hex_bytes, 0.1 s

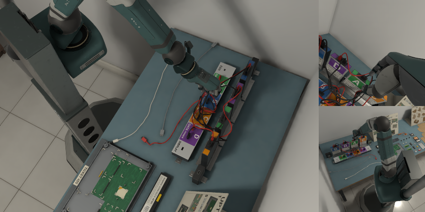R 94 1159 627, 6 100 1, 88 -5 -47, 17, tips 15 25 124, 15 69 125, 6 44 74. Base. Camera 1431, -7 89 45, 100 7 0

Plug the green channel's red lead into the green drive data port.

8208CD8B281B7F47F6D2A800800800800800800800800800800800800
